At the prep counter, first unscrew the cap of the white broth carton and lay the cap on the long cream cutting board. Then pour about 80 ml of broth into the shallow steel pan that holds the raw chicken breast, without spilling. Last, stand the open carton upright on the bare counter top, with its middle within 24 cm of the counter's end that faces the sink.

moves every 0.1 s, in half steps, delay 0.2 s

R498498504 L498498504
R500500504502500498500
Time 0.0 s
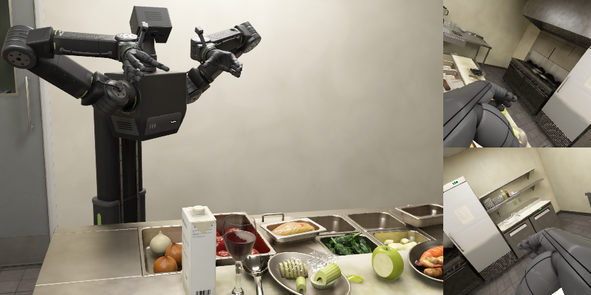C512 R461510536582535454451500413081t513490603i518589604m503590605r489590602l476588586e363498577 L503509595487534407401499513081t513510603i518411604m503410605r489410602l476412586e525486701

R508510504512496491500e502504494
R520528507529492479500e501512488
R535550512550490462500e503520480
R549568520576488445500e505532470
R563580531603488429500e506542462
R574580545630494414500e508552456
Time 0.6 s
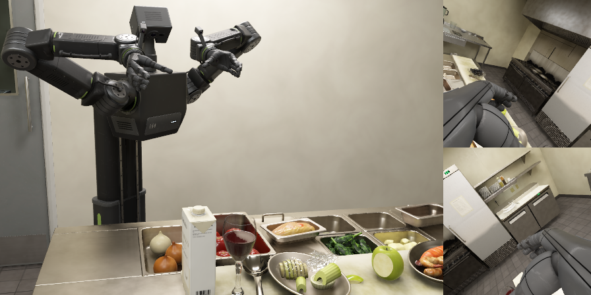C512 R465516538589530465457526414081t513490603i518589604m503590605r489590602l476588586e363501573 L503509595487534407401499513081t513510603i518411604m503410605r489410602l476412586e525486701

R579574557656502405500e512560453
R583558560682512400500e516568449
R581540556706522399500e522576449
R578522543728528404500e526582449 L500500504
R571510519742534411500e534592448
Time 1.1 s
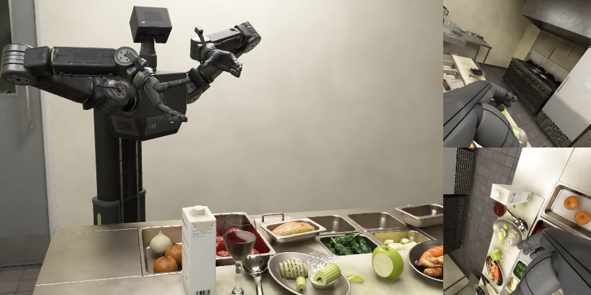C512 R483531548597492476508600497081t513490603i518589604m503590605r490590602l476588586e366514563 L503509595487534407401499513081t513510603i518411604m503410605r489410602l476412586e525486701

R564506489751536417500
R554516460753536421500
R543538430749538425500
R532564410737542427500
R518594403717546430500
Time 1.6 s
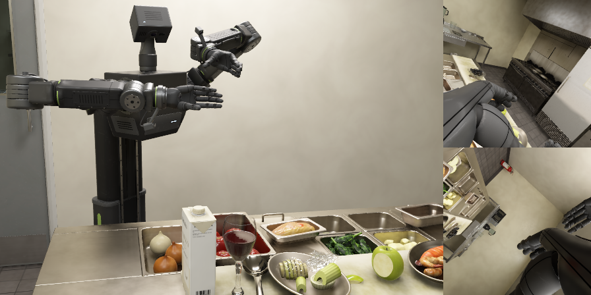C512 R497535546582517445557462573081t513490603i518589604m503590605r490590602l476588586e375534553 L503509595487534407401499513081t513510603i518411604m503410605r489410602l476412586e525486701

R506622408695554435500e549580482
R493640422670558444500e548572488
R485642443642560454500e544560490
R478634463612556463500e540552494
R477614479585550474500e534542496
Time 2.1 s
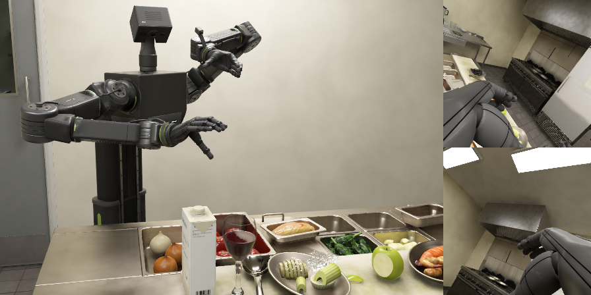C512 R500560527583547471521425437081t513490603i518589604m503590605r490590602l476588586e385550549 L503510595487534407401499513081t513510603i518411604m503410605r489410602l476412586e525486701

R480588491561540483500e526534499
R484556499538528490500e518522499
R490528500
R496508502506506500500
hold
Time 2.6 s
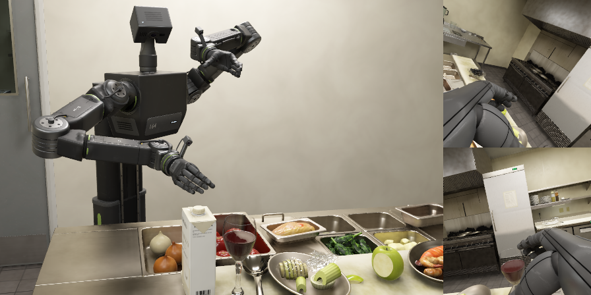C512 R496581522583548472486469406081t513490603i518589604m503590605r490590602l476588586e390557549 L503509595487534407401499513081t513510603i518411604m503410605r489410602l476412586e525486701

hold
hold
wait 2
R498496504
R498496506
hold
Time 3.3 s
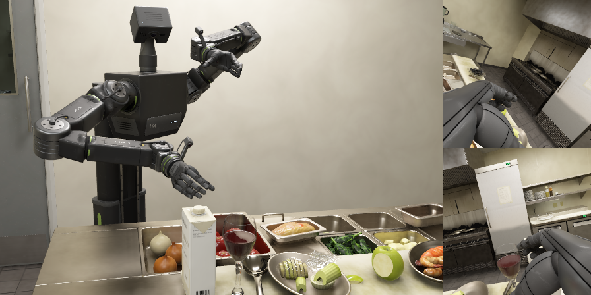C512 R496582522582549471485470406081t513490603i518589604m503590605r490590602l476588586e390557549 L503509595487534407401499513081t513510603i518411604m503410605r489410602l476412586e525486701

hold
hold
R490504500504508496500
R480512497508516492500
R470520495511524485500
R462524494513530481500
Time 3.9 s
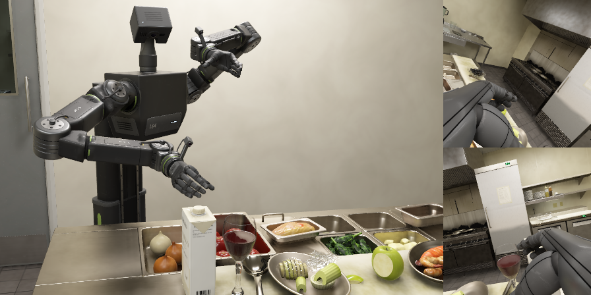C512 R495582522582548470482472406081t513490603i518589604m503590605r490590602l476588586e390557549 L503509595487534407401499513081t513510603i518411604m503410605r489410602l476412586e525486701

R460526494515534481500
R462526496515534481500e503542514
R472524499515530481500e496588536
R472522497513528483500e491628564
R463522490511528485500e490640583
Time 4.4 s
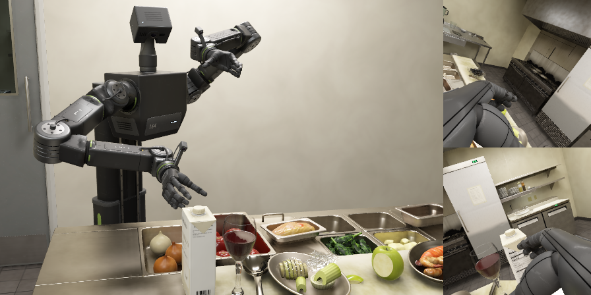C512 R487587520580541456458486410081t513490603i518589604m503590605r490590602l476588586e389565552 L503509595487534407401499513081t513510603i518411604m503410605r489410602l476412586e525486701

R457520488509528488500e498624584
R463518490508524490500e505596574
R478512495506516492500e510560548
hold
R498500502500504498500
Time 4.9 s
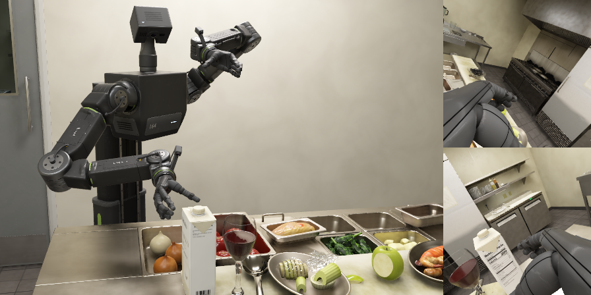C512 R480592517575538446441499419081t513490603i518589604m503590605r490590602l476588586e388588567 L503509595487534407401499513081t513510603i518411604m503410605r489410602l476412586e525486701

hold
hold
R504500498498508500500t500504501i500496501m500496500r500496500l500497502e529540531
R510502490498516500500t500505502i500497501m500498500e561572559
R515506483500526500500t500520504i500489503m500493501r500497500e598592584
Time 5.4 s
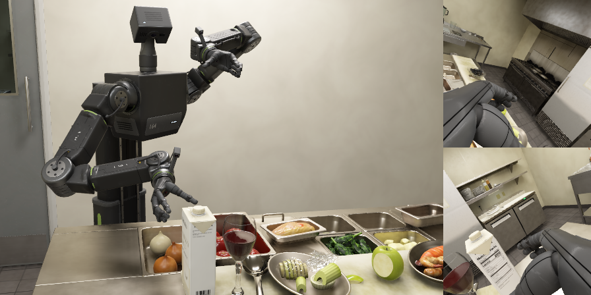C512 R479593517574537444439500421081t513490603i518589604m503590605r490590602l476588586e389591569 L503509595487534407401499513081t513510603i518411604m503410605r489410602l476412586e525486701

R521510479500534500500t500501500i500499500m500498500e622582587
R523514477500538500500e632560578
R523514473500540500500e631536564
R525514469500540500500e626516546
R524514463500540500500e623498531
